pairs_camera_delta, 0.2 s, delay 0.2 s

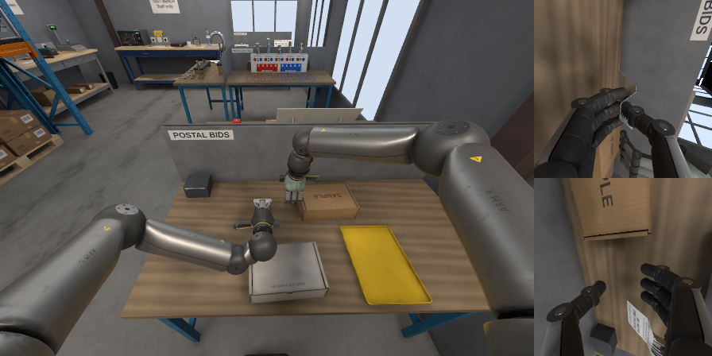R 101 56 788, -1 48 88, 3 88 -48, 50, tips 0 -34 145, 23 34 147, 0 33 147, -23 34 146. L -17 114 734, -2 -30 95, 0 -95 -30, 0, tips 0 5 144, 23 -4 145, 0 -9 147, -23 -3 145. Base. Camera 744, 0 -75 -67

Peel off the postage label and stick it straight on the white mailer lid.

R: position x=+0 y=+0 z=+0 grip=+1 thumb thumb_x=+0 thumb_y=+0 thumb_z=+0 index index_x=+0 index_y=+0 index_z=+0 middle middle_x=+0 middle_y=+0 middle_z=+0 ring ring_x=+0 ring_y=+0 ring_z=+0 | L: position x=-1 y=+1 z=+1 thumb thumb_x=+0 thumb_y=-5 thumb_z=-2 index index_x=+0 index_y=+0 index_z=+0 middle middle_x=+0 middle_y=+9 middle_z=-4 ring ring_x=+0 ring_y=+0 ring_z=+1 | base forward=+0 left=+0 turn_left=+0.0
